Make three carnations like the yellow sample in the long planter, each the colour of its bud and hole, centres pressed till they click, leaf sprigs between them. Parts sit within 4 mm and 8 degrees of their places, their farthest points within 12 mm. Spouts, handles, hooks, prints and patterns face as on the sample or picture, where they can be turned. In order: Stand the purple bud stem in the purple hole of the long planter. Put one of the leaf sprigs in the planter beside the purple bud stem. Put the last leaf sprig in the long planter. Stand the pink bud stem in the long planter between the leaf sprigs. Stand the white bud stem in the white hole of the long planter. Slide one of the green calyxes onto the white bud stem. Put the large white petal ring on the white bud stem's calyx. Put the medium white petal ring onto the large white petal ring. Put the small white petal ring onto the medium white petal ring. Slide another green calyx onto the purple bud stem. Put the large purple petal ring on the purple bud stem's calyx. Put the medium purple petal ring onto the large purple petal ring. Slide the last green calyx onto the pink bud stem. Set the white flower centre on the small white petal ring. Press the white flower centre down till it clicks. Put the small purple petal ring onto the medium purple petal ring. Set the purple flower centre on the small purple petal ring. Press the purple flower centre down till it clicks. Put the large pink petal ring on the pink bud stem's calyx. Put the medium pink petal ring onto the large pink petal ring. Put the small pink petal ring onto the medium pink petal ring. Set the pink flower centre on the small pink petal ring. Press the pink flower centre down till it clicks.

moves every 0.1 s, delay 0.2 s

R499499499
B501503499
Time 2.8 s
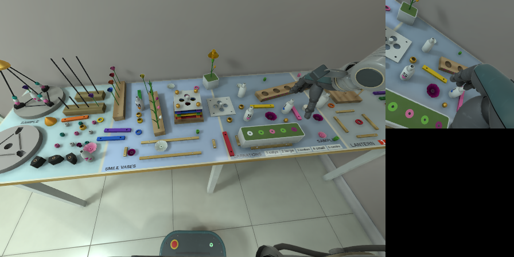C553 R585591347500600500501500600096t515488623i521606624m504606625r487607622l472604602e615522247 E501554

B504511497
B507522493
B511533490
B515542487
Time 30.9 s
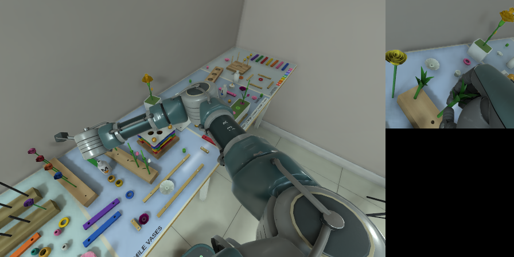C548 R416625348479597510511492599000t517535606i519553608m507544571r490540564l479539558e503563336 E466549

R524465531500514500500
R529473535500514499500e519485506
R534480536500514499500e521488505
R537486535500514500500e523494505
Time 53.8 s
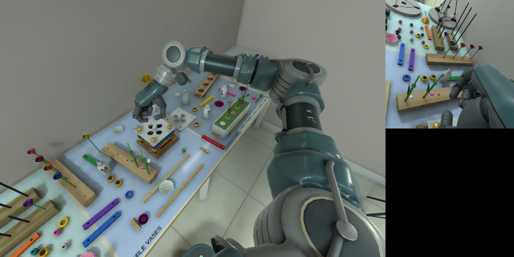C548 R459594342500598482410492458010t518529606i518565608m506544574r490540566l479539560e556552335 E466549

R480500483501482500500
R480501483501481500500
R480502483500481500500
R481502484500483500500e467499504
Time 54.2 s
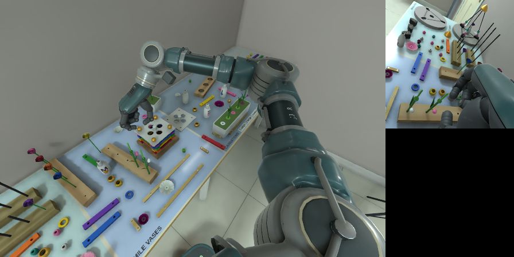C548 R450594336505598483425492434010t518529606i518565608m506544574r490540566l479539560e542553339 E466549

R488501490500490500500e479498502
hold
R501500498
R501500499501500500500
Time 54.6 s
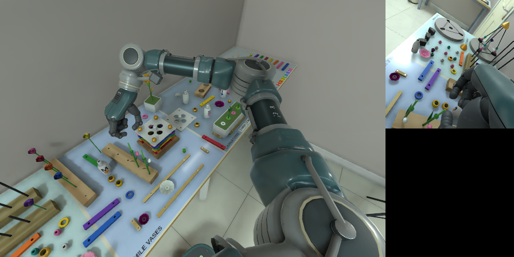C548 R446595333507598483434492425010t518529606i518565608m506544574r490540566l479539560e534554340 E466549

hold
R498500497500499500500
R491504493500492500500
R485508489500485500500
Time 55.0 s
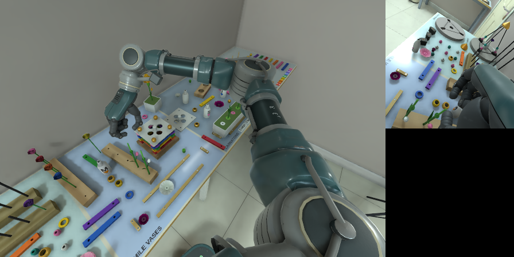C548 R446595332507598484435492425010t518529606i518565608m506544574r490540566l479539560e533554340 E466549

R483514488500482500500
R488517490501483500500
R495513494501489500500
R499506498
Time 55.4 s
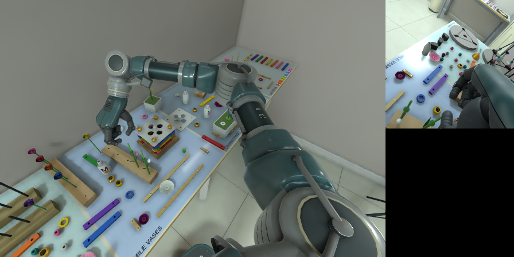C548 R440602328511599487457492410010t518529606i518565608m506544574r490540566l479539560e521557340 E466549

hold
hold
hold
hold
